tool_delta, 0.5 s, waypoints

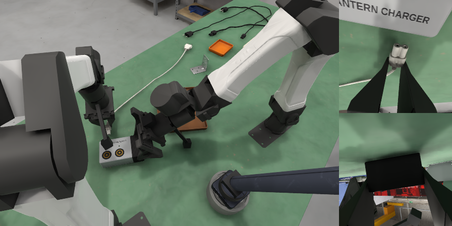R -74 510 261, -81 56 -19, 24 1 -97, 70. L -182 513 336, -5 96 28, -98 0 -20, 19. Camera 539, 2 80 60, 100 -3 0

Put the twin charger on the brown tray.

R460498475504498493490 L483493454499491500490
